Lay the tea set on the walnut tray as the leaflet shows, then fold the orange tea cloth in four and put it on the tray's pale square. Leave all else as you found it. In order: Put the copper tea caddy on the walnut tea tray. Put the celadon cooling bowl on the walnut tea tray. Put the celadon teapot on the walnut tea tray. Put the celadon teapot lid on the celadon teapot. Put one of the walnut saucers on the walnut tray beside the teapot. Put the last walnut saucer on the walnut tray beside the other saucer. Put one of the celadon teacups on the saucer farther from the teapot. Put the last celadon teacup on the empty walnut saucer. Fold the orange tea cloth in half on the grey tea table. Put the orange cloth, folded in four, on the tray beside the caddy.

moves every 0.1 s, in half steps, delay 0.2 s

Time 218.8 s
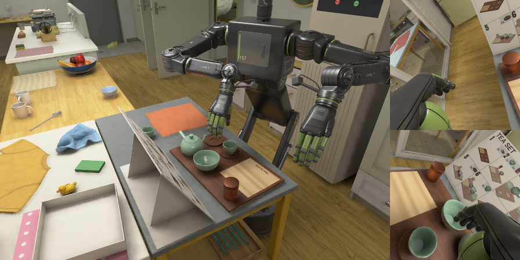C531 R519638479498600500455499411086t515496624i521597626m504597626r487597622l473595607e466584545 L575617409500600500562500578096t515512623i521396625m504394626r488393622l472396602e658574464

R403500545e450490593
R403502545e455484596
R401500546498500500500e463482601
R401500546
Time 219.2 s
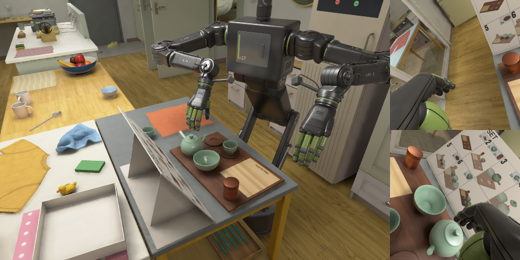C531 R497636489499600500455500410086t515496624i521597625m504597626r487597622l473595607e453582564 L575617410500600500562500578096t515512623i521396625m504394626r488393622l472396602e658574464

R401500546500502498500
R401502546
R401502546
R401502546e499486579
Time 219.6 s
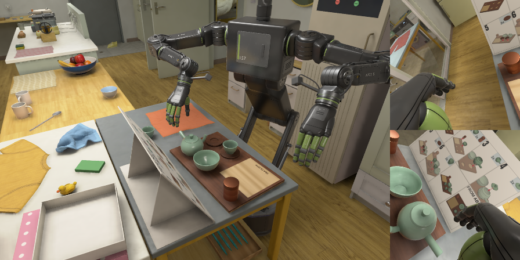C531 R476636499499600500455500411086t515496624i521597625m504597626r487597622l473595607e447579586 L575617410500600500562500578096t515512623i521396625m504394626r488393622l472396602e658574464

R401502546e503482569
R403510545
R408520543
R421538537
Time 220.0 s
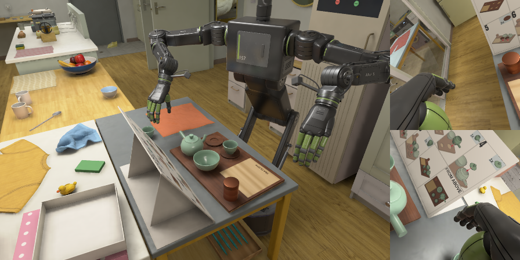C531 R454637508500600500455500411086t515496624i521597625m504597626r487597622l473595607e447576604 L575617410500600500562500578096t515512623i521396625m504394626r488393622l472396602e658574464

R440550529
R467550517
R489538506
R500520502
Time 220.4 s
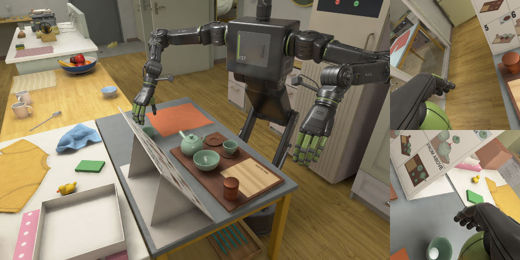C531 R437645516500600500455500411086t515496624i521597625m504597626r487597622l473595607e448577612 L575617410500600500562500578096t515512623i521396625m504394626r488393622l472396602e658574464

R502506502
hold
hold
hold
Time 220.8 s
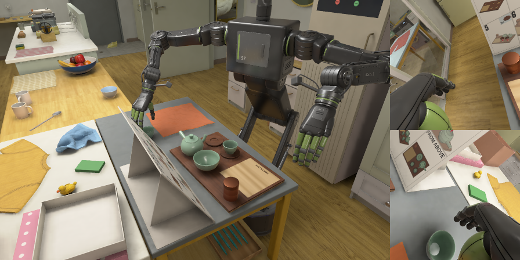C531 R436651517500600500455500411086t515496624i521597625m504597626r487597622l473595607e448579611 L575617410500600500562500578096t515512623i521396625m504394626r488393622l472396602e658574464

hold
R502498498
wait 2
R502498502
hold
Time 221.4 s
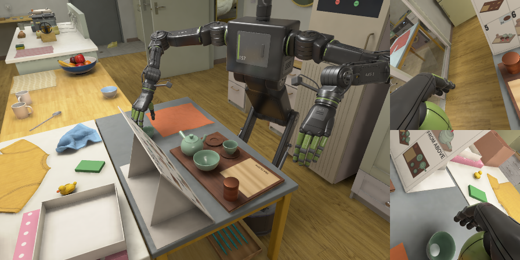C531 R436651516500600500455500411086t515496624i521597625m504597626r487597622l473595607e448579611 L575617410500600500562500578096t515512623i521396625m504394626r488393622l472396602e658574464

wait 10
R502512502
R502526500500500498500
R504536501
R504538501
R502534502
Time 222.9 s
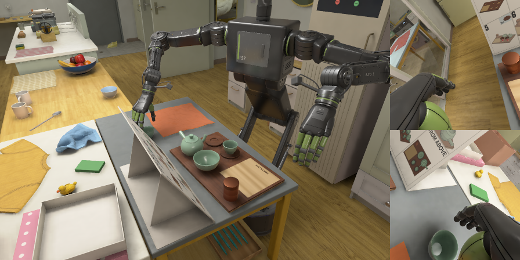C531 R436654516501600500455501411086t515496624i521597625m504597626r487597622l473595607e448581611 L575617410500600500562500578096t515512623i521396625m504394626r488393622l472396602e658574464

R502526502
hold
R502502500
hold
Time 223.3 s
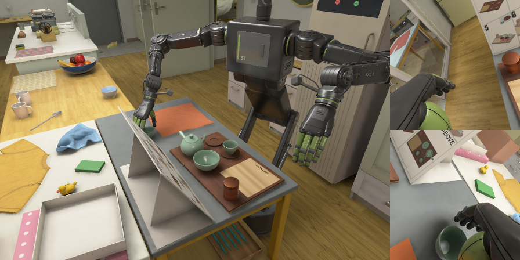C531 R437661516501600501455501411086t515496624i521597625m504597626r487597622l473595607e448584609 L575617410500600500562500578096t515512623i521396625m504394626r488393622l472396602e658574464

hold
hold
R500498502500500498500t500507500i500494500m500495500r500495500l500494502
Rt500513500i500488500m500489500r500489500l500487502
Rt500512500i500489500m500489500r500489500l499487502
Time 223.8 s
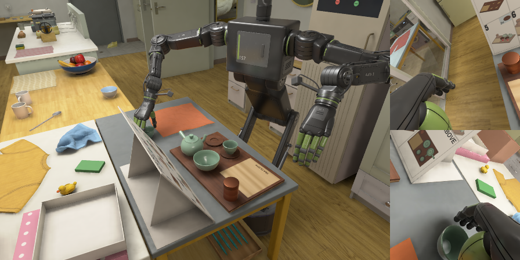C531 R437662516501600500455501411086t515496624i521597625m504597626r487597622l473595607e448584609 L575617410500600500562500578096t515512623i521396625m504394626r488393622l472396602e658574464

Rt500512500i500489500m500488500r500489500l499491500
Rt500511500i500488500m500488500r500488500l499492499
Rt500511500i500488500m500488500r500488500l500497500
Rt500499500i501500500m500500499r500494500
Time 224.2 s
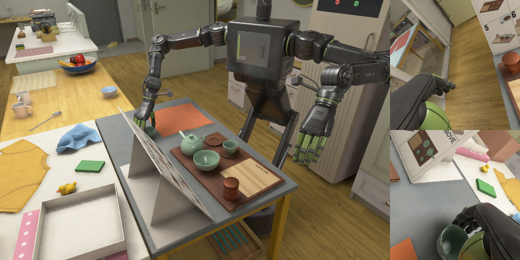C531 R437662516502600501455501411060t515510624i521584625m504585626r488585622l472580610e448584608 L575617410500600500562500578096t515512623i521396625m504394626r488393622l472396602e658574464

Rt501508499i500499499m500501499l500502500
R502498502t501516498i500495499m501499499
Rt501520497i499491499m501495499
Ri500490499
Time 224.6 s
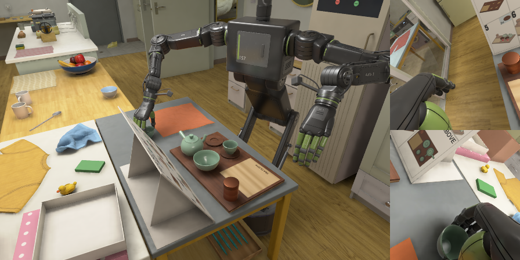C531 R437662516502600501455501411052t515514624i521580625m504581625r488575622l472577609e448584609 L575617410500600500562500578096t515512623i521396625m504394626r488393622l472396602e658574464

Rt501519497i500486499m500491499r500498500l500497500
Ri500486498
Rr500498500
Ri499487498
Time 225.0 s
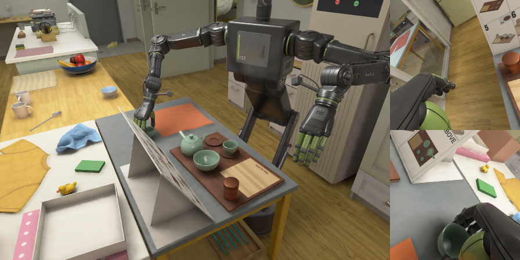C531 R437662516502600501455501411050t515516624i521580625m504581625r488575622l472577609e448584609 L575617410500600500562500578096t515512623i521396625m504394626r488393622l472396602e658574464

hold
hold
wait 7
R502476500e498484502
R508454499500498500500
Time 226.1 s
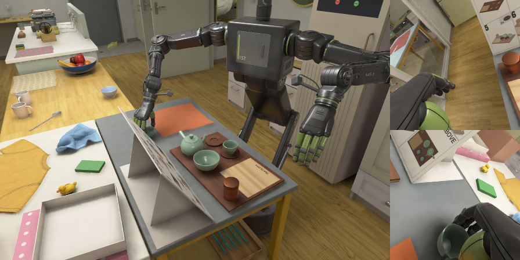C531 R437662516502600501455501411050t515515624i521579625m504580626r488573622l472575609e448584609 L575617410500600500562500578096t515512623i521396625m504394626r488393622l472396602e658574464

R525434496500492502500
R548426492500484500500
R572430484500476500500
R590444481500470500500
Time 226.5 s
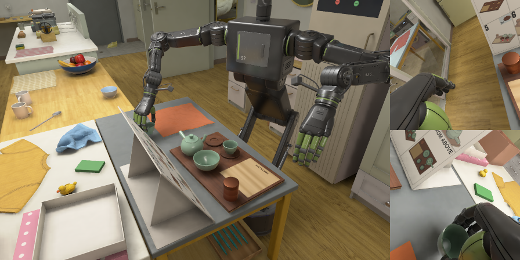C531 R440652515501600500458501409049t515515624i521579625m504580626r488573622l472575609e448579611 L575617410500600500562500578096t515512623i521396625m504394626r488393622l472396602e658574464

R599460478500466500500
R603468477500466500500e493488466
R604472475500466500500
R605472477498466498500
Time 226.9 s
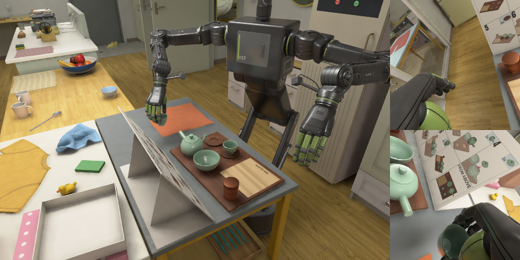C531 R457642511501600501477501403049t515515624i521579625m504580626r488573622l472575609e447577608 L575617410500600500562500578096t515512623i521396625m504394626r488393622l472396602e658574464

R605472477498466498500
R603472477500466500500
R605472477500464500500
R603476477500464500500e504490428
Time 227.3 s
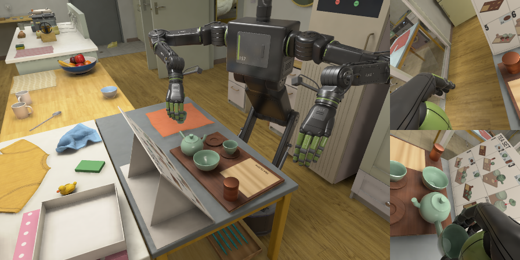C531 R480636506501600501502501400049t515515624i521579625m504580626r488573622l472575609e446576598 L575617409500600500562500578096t515512623i521396625m504394626r488393622l472396602e658575464

R603490477498466500500e512496419
R599510478498468500500e515510421
R579540487500474498500e517526436
R548560492500484498500
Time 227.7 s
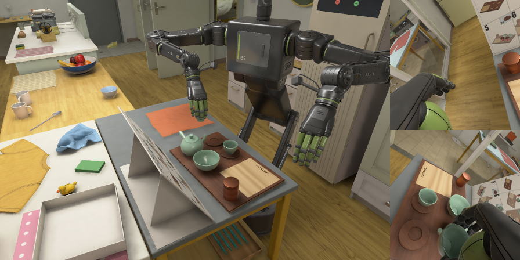C531 R502632500500600501529500404049t515515624i521579625m504580626r488573622l472575609e447574582 L575617409500600500562500578096t515512623i521396625m504394626r488393622l472396602e658574464

R523560498498492498500
R506544501
R499522504
hold
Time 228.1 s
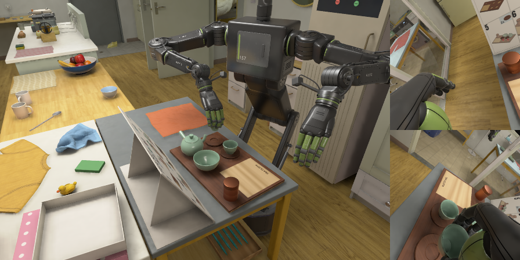C531 R515643497501600501542500409049t515515624i521579625m504580626r488573622l472575609e450581572 L575617409500600500562500578096t515512623i521396625m504394626r488393622l472396602e658574464

R500498502
hold
hold
hold
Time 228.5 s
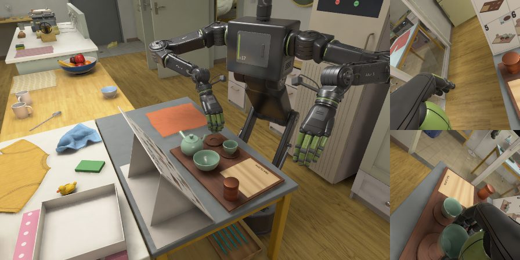C531 R515646497501600500542500409049t515515624i521579625m504580626r488573622l472575609e451584573 L575617409500600500562500578096t515512623i521396625m504394626r488393622l472396602e658574464

R497498504
hold
hold
hold
hold
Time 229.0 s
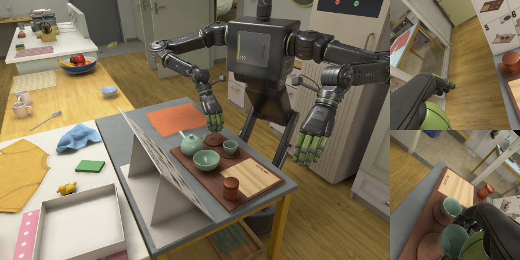C531 R514646498501600500542500409049t515515624i521579625m504580626r488573622l472575609e451584573 L575617409500600500562500578096t515512623i521396625m504394626r488393622l472396602e658574464

hold
R499508506492500499500
R498520510485500495500
R498528514481500493500
R496530512479500492500
R496528510479500492500
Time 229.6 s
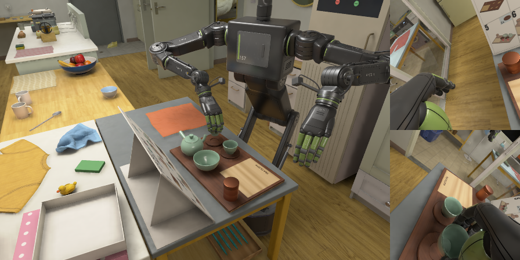C531 R514649498504600493542492410049t515515624i521579625m504580626r488573622l472575609e450587576 L575617409500600500562500578096t515512623i521396625m504394626r488393622l472396602e658574464

R498522510483500493500
R499518508
R499514506
R499508508
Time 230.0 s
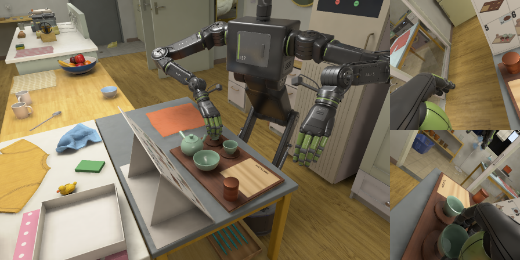C531 R514655500509598480541478411049t515515624i521579625m504580626r488573622l472575609e451595586 L575617410500600500562500578096t515512623i521396625m504394626r488393622l472396602e658574464

R496504510502500500500
R499502504511500506500
R503500492522500512500
R506502487528500513500e505466424
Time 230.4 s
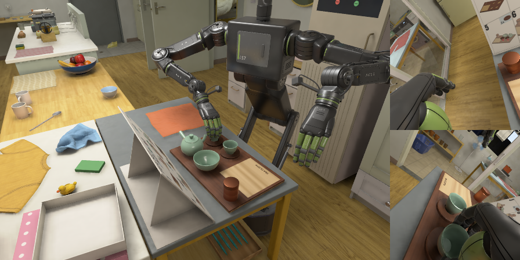C531 R514657501508598482541480411049t515515624i521579625m504580626r488573622l472575609e451597587 L575617409500600500562500578096t515512623i521396625m504394626r488393622l472396602e658574464

R506502487528500513500e508466426
R503500492517500509500e508480453
R502500500506500503500
hold
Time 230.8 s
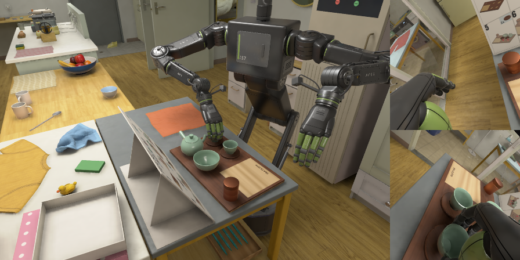C531 R514657498499600501542501409049t515515624i521579625m504580626r488573622l472575609e452591574 L575617409500600500562500578096t515512623i521396625m504394626r488393622l472396602e658574464

hold
hold
hold
hold
hold
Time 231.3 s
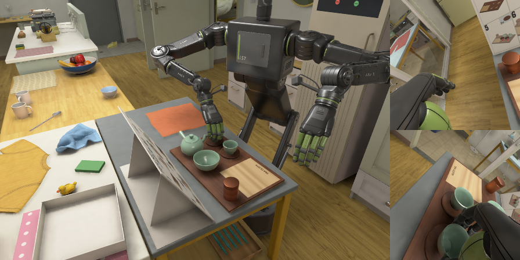C531 R515657498499600502542502409049t515515624i521579625m504580626r488573622l472575609e452590572 L575617409500600500562500578096t515512623i521396625m504394626r488393622l472396602e658574464

R500498502t501516498i499490499m501494499
R500496502t500506500i500496500m500498500
R500494502t500499500i500501500m500501500r500501500l500501500
R500490502t500497500i500503500m500503500r500503500l500503500
R500474502t500496500i500505500m500505500r500506500l500506500
R500452502t500485499i500515499m500514499r500520500l500516499
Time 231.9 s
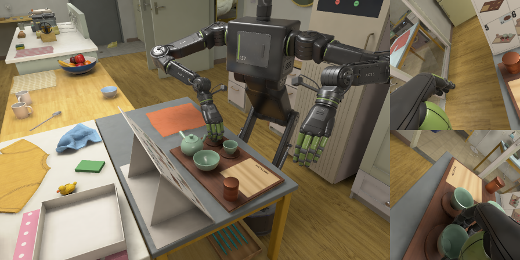C531 R515657498499600502542502409053t515513625i521580625m504581626r487574622l472575609e452590572 L575617409500600500562500578096t515512623i521396625m504394626r488393622l472396602e658574464

R500424502t500487500i500512500m500512500r500517500l501515499
R501406504t500492500i500507500m500507500r500512499
R499400504m500501500l500504498e492436499
R500404502i500499500
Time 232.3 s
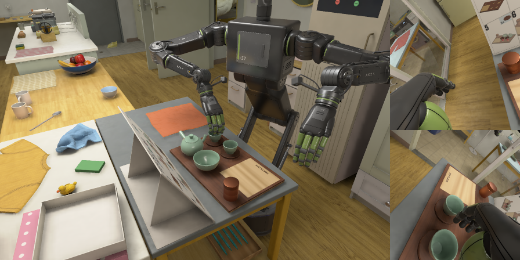C531 R514645498499600501542502409079t515500624i521594625m504594626r487592622l472592608e451584572 L575617409500600500562500578096t515512623i521396625m504394626r488393622l472396602e658574464

R500424502
R500448502
R499474504
hold
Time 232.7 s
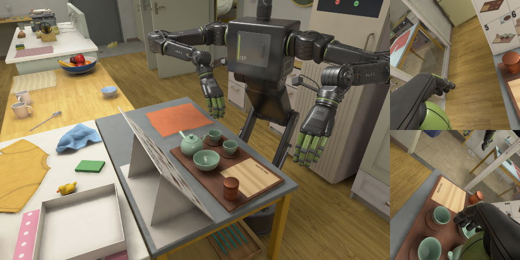C531 R514627498498600501542502409078t515500625i521593625m504594626r487593621l473591608e449572572 L575617409500600500562500578096t515512623i521396625m504394626r488393622l472396602e658574464

R502498502
hold
hold
hold
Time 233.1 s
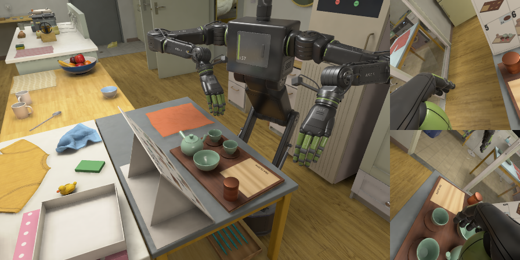C531 R515625498498600502542502409078t515500625i521593625m504594626r487593621l473591608e449570572 L575617409500600500562500578096t515512623i521396625m504394626r488393622l472396602e658574464

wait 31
B499500499
B496497491
R499498504 B490493477
B483488461
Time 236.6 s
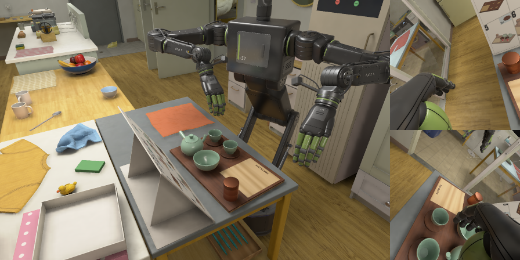C531 R515625499499600502542502409078t515500625i521593625m504594626r487593621l473591608e450571572 L575617410500600500562500578096t515512623i521396625m504394626r488393622l472396602e658574464

B476484447
B471481438
B468480431
B467479428
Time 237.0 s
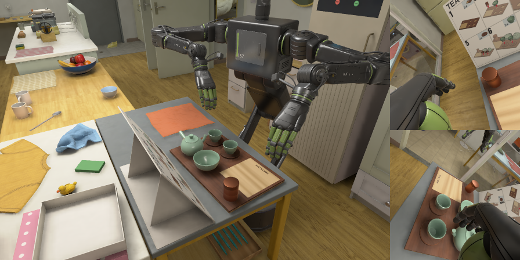C531 R507625517499600502530502405078t515500625i521593625m504594626r487593621l473591608e451570594 L555617421500600500572500570096t515512623i521396625m504394626r488393622l472396602e648574464

B468480430
B471481435
B475484443
B479486453
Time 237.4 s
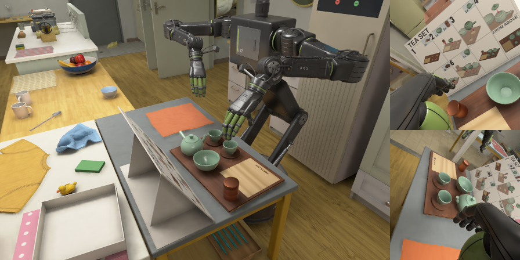C531 R500625549499600502509502400078t515500625i521593625m504594626r487593621l473591608e462570636 L527617445500600500585500553096t515512623i521396625m504394626r488393622l472396602e626574467

B486490468
B493495484
hold
hold
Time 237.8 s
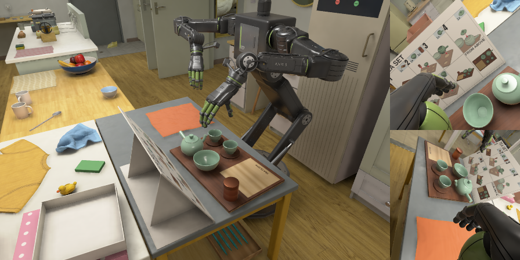C531 R499625569499600502496502400078t515500625i521593625m504593626r487593621l473591608e474571664 L512617462500600500591500542096t515512623i521396625m504394626r488393622l472396602e611575472

hold
hold
hold
hold
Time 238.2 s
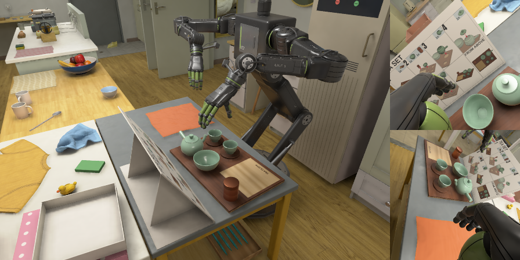C531 R499625567500600502496502400078t515500625i521593625m504594626r487593621l473591608e474571663 L512618460500600500591500542096t515512623i521396625m504394626r488393622l472396602e611575472

hold
hold
hold
hold
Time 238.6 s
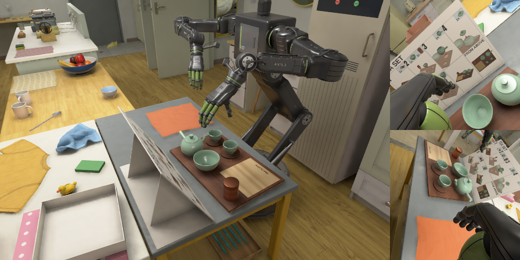C531 R499625568499600502496502400078t515500625i521593625m504594626r487593621l473591608e474571663 L512617461500600500591500542096t515512623i521396625m504394626r488393622l472396602e611574472

hold
hold
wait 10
R490504507500506500500t500509500i500490500m500491500r500490500l500495501 L494504521t500485502i500509501m500509500r500509500l500507504
R479510513500514500500t500511500i500488500m500488500r500488500l500495501 L485512540500502500500t500482502i500512501m500512500r500512500l501508505
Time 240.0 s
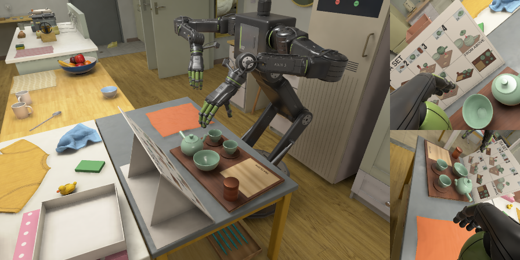C531 R499625568499600502496502400078t515500625i521593625m504594626r487593621l473591608e474571663 L512617461500600500591500542096t515512623i521396625m504394626r488393622l472396602e611574472

R466518517500522500500t500511500m500489500r500495500l500496500 L474524563500504500500t500484501m500511500r500511500
R458522519498526501500t500502500i500499500m500499500r500496500l499499499 L466530580500504500500t500489500i500504498m500511500r500511500l501508503
R453526523498530501500t500509499i500495499m500498499l499500498 L462536592498506501500t500495500i500506499m500512500r500511500l500512503
R451528524500532500500t500501500i500498500 L460536592498506501500t500494500i500509500m500512500r500511500l499509502
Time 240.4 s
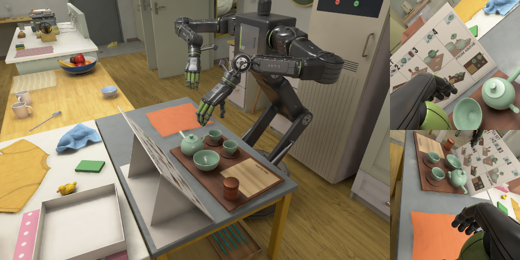C531 R493628570500600502484502401056t515511625i521582625m504582626r487584621l474583611e475572666 L508621471500600500592500540072t515495625i521409626m504406626r488405622l473405607e608576472

R447528525500532500500t500509499i500494500m500495499 L458538595499506498500i499500500m500499500r500503500l499501500
R445528526501534502500t500498500i500501500m500499500 L458536595499506498500t500491500i500501500m500498500r500502500l499498498
R447530525501534502500i500502500 L459538597500506500500t500499500i500503500m500503500r500502500l499496498e428528510
R445530526500534500500 L461538596i500503500m500505500
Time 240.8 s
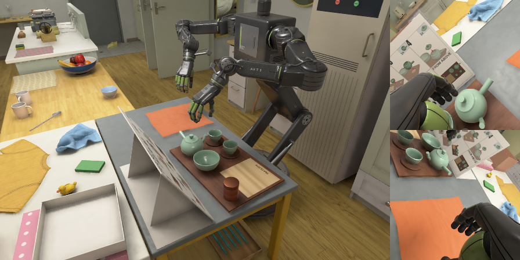C531 R482634575500600502462502408048t515516624i521578625m504580625r487582621l473583609e476576671 L499630491500600500593500536059t515488625i521413626m504415626r488416622l473417611e596582472

R445530526500534500500 L461536596500506500500i500503500m500505500l500501499
R446530523498534501500 L459538597500506500500t500498500i500500499m500500499l500502500
R448532522499532503500e503512503 L460540594500506500500t501492499i500503499m500501499
R450532522501532502500 L462542592500506500500t500498500i500500499m500501500
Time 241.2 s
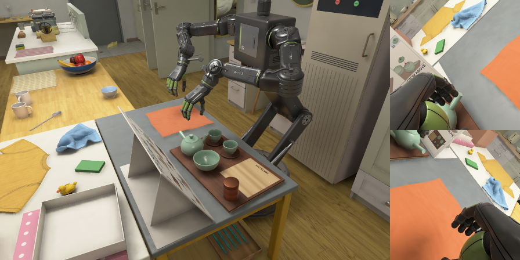C531 R470641580501600502439502421053t515513624i521581625m504581625r487582621l473583609e478580674 L490638512500600500595500532054t515487625i521417626m504419626r488418622l472416609e580589475

R456536520500528500500 L465544582t500503500i500502500m500501500e433534542
R464540518500524500500 L472546570498504501500e447532540
R474538512501518502500 L481542546e467526529
R489530505501510502500 L492534521501502502500
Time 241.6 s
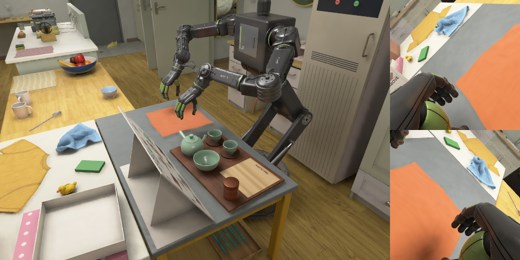C531 R458651585501600502422502438053t515513624i521581625m504581625r487582621l473583609e479585675 L481649532501600500596500528052t515486624i521419625m504419625r488418622l472416609e561599486

R498518501 L500520506
hold
hold
hold
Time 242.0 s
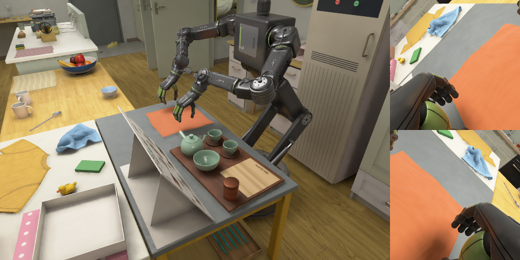C531 R456655586501600502419502442053t515513624i521581625m504581625r487582621l473583609e479587674 L480654535500600500596500527053t515487624i521419625m504419625r488418622l472416609e560602488

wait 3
R504498499 L503498497
hold
L502498499
R502498499
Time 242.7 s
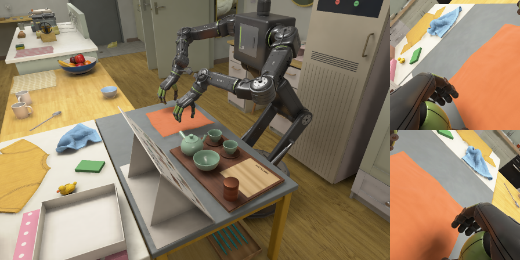C531 R457655586500600502419501441053t515513624i521581625m504581625r487582621l473583609e479588674 L480654535500600500596500527053t515487624i521419625m504419625r488418622l472416609e560602488

hold
R502504499 L503506501
R500516500497498499500 L504520505500498500500
R499530503 L506534506499498498500
R497540505498498501500 L507544508499498498500
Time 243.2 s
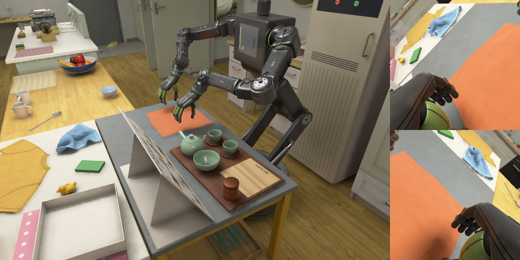C531 R457656585501600502419502441053t515513624i521581625m504581625r487582621l473583609e479588674 L480655535500600500596500528053t515487624i521419625m504419625r488418622l472416609e560602488

R501540502498498501500 L504544507
R500534500 L506538505500498500500
R500524500 L505526503
R503520501 L503520501
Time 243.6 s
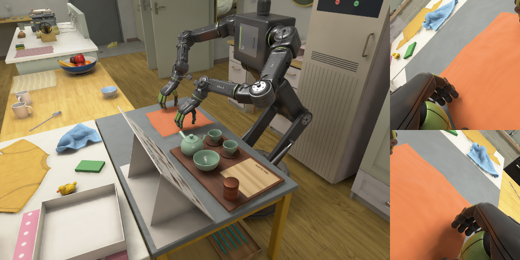C531 R456665586501600500420501440053t515513624i521581625m504581625r487582621l473583609e480592674 L481665536501600500596499529053t515487624i521419625m504419625r488418622l472416609e560607490

R503514501 L503514501
Lm500499501
L503512501
Rm500501501
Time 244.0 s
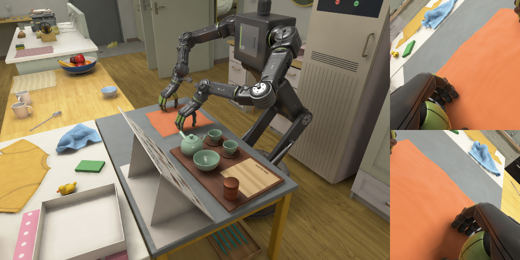C531 R456668586501600500420500440053t515513624i521581625m504581625r487582621l473583609e480594673 L481667537500600500596500530052t515487624i521420625m504420625r488418622l472416609e561609491

Li501499501
Rt500505500i500495500m500496500r500495500l500494500 L504510501t501495500i500504501m500504501r500505500l500505500
hold
Rm500495500r500495500l500494500 L504508501t500495500i500505500m500505500r500505500l500505500
R503506503t500505500i500495500m500496500r500495500l500494500 Lt500496500i500506500m500505500r500505500l500505500
